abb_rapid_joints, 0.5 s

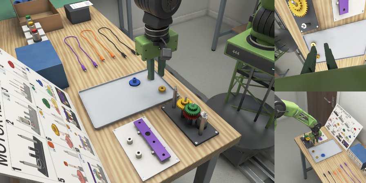R joints 1 28 115 1 37 -82, 738 -10 95, 0 1 -100, 99 -16 0, 24. Torso joints 552. Camera 1102 401 514, -44 -62 -66, -80 60 -4
MoveAbsJ [0.9,27.5,114.8,0.6,37.5,-82.1], vmax, fine, tool0;
g_MoveTo 24.2;
Set_torso [552.0];

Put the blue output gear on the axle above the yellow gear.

MoveAbsJ [9.0,30.6,115.0,-0.2,34.3,-90.4], vmax, fine, tool0;
